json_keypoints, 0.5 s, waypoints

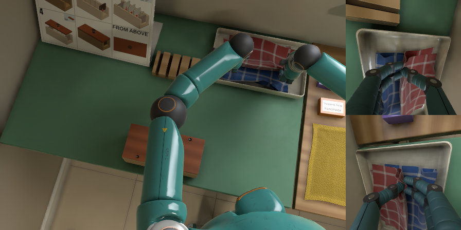R 638 -121 51, 29 -4 -96, -95 12 -29, 0, tips 0 -6 141, 12 9 145, -12 6 146. L 662 63 51, 30 -4 -95, 95 -13 30, 0, tips 0 3 141, 12 -8 146, -12 -8 145. Base. Camera 95 217 1121, 31 3 -95, 9 -100 -1
{"right": {"points": [603.0, -116.3, 165.7, 647.3, -122.6, 53.9, 628.4, -120.1, 48.0], "thumb": [0.0, -5.6, 141.4], "index": [11.5, 8.5, 144.8], "middle": [-11.5, 5.8, 145.5]}, "left": {"points": [625.8, 68.1, 165.4, 671.0, 61.9, 54.0, 652.1, 64.4, 47.9], "thumb": [0.0, 3.0, 141.4], "index": [11.5, -7.9, 145.7], "middle": [-11.5, -7.6, 145.4]}, "base": [0.0, 0.0, 0.000]}

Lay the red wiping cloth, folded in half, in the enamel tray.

{"right": {"points": [596.9, -115.5, 155.2, 631.7, -120.3, 40.0, 612.3, -117.8, 35.8], "thumb": [0.0, 2.1, 137.7], "index": [11.5, 0.7, 140.7], "middle": [-11.5, -4.1, 140.2]}, "left": {"points": [620.8, 67.9, 155.2, 655.8, 62.9, 40.1, 636.4, 65.5, 35.8], "thumb": [0.0, -4.1, 138.0], "index": [11.5, 1.7, 141.4], "middle": [-11.5, 2.1, 141.1]}, "base": [0.1, 0.2, 0.000]}
